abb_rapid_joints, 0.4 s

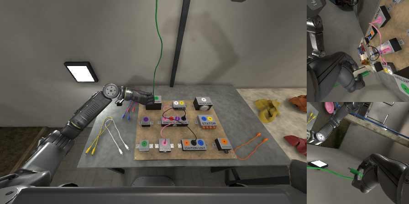R joints 122 44 -81 97 139 -43 -94, 485 -15 620, 75 57 -34, -59 80 4, 0, tips 15 31 90, 16 49 91, 5 37 53, -9 36 47, -18 35 43. L joints 37 35 -40 106 99 -56 -118, 501 10 211, 62 -64 -45, 70 72 -5, 8, tips 15 -25 90, 15 -54 92, 5 -37 62, -8 -34 56, -18 -33 50. Torso joints 819. Base. Head 0 50. Camera 131 0 620, 64 0 -77, 0 -100 0
T_ROB_R: MoveAbsJ [122.1,44.2,-80.8,97.4,138.7,-43.0,-93.6], vmax, fine, tool0;
T_ROB_R: g_MoveTo 0.0;
T_ROB_R: Set_thumb [15.1,30.5,89.6];
T_ROB_R: Set_index [15.5,48.8,90.9];
T_ROB_R: Set_middle [5.5,37.5,52.6];
T_ROB_R: Set_ring [-8.6,35.7,46.8];
T_ROB_R: Set_little [-18.3,34.7,42.6];
T_ROB_L: MoveAbsJ [36.7,34.6,-39.9,105.7,98.9,-55.8,-118.5], vmax, fine, tool0;
T_ROB_L: g_MoveTo 8.0;
T_ROB_L: Set_thumb [14.6,-24.6,90.2];
T_ROB_L: Set_index [14.9,-53.7,91.9];
T_ROB_L: Set_middle [5.4,-36.7,62.4];
T_ROB_L: Set_ring [-8.0,-33.9,55.5];
T_ROB_L: Set_little [-18.2,-32.9,50.4];
Set_torso [819.4];
Set_base [0.0,0.0,0.0];
Set_head [0.1,50.0];

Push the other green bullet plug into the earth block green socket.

T_ROB_R: Set_thumb [16.9,44.4,82.4];
T_ROB_R: Set_index [18.4,35.5,82.5];
T_ROB_R: Set_middle [5.5,37.5,52.5];
T_ROB_R: Set_ring [-8.9,35.1,47.4];
T_ROB_R: Set_little [-18.0,34.7,42.6];
T_ROB_L: MoveAbsJ [38.6,30.8,-41.3,100.8,97.8,-55.9,-120.4], vmax, fine, tool0;
T_ROB_L: g_MoveTo 8.1;
T_ROB_L: Set_thumb [14.7,-25.3,90.3];
T_ROB_L: Set_index [14.3,-53.7,91.1];
T_ROB_L: Set_middle [5.3,-36.7,62.5];
T_ROB_L: Set_ring [-7.8,-33.9,55.6];
T_ROB_L: Set_little [-18.1,-32.9,50.5];
Set_head [-0.1,50.1];
